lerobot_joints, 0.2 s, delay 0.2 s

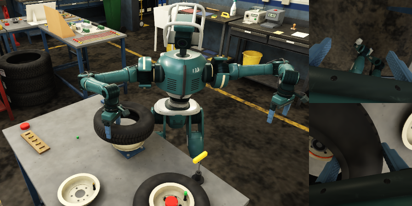R joints 90 72 -76 110 -87 103 -29, 411 -359 194, 3 -2 -100, 92 -39 3, 78. L joints 144 80 -126 106 -77 104 -124, 374 428 245, 0 0 -100, 52 -85 0, 110. Torso joints 412. Base. Camera 1339 -192 922, -85 2 -53, 2 100 1
{"right_j1.pos": 89.8, "right_j2.pos": 72.3, "right_j3.pos": -75.6, "right_j4.pos": 109.8, "right_j5.pos": -87.1, "right_j6.pos": 102.7, "right_j7.pos": -29.3, "right_grip.pos": 70, "left_j1.pos": 143.7, "left_j2.pos": 79.8, "left_j3.pos": -126.2, "left_j4.pos": 105.8, "left_j5.pos": -77.3, "left_j6.pos": 103.9, "left_j7.pos": -123.8, "left_grip.pos": 100, "t1.pos": 411.7, "forward.pos": 0.0, "left.pos": 0.0, "turn_left.pos": 0.0}

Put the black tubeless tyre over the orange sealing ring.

{"right_j1.pos": 85.3, "right_j2.pos": 70.6, "right_j3.pos": -77.5, "right_j4.pos": 108.9, "right_j5.pos": -88.6, "right_j6.pos": 98.5, "right_j7.pos": -29.8, "right_grip.pos": 62, "left_j1.pos": 143.7, "left_j2.pos": 80.1, "left_j3.pos": -126.2, "left_j4.pos": 105.9, "left_j5.pos": -77.4, "left_j6.pos": 104.0, "left_j7.pos": -123.9, "left_grip.pos": 100, "t1.pos": 412.1, "forward.pos": 0.0, "left.pos": 0.0, "turn_left.pos": 0.0}
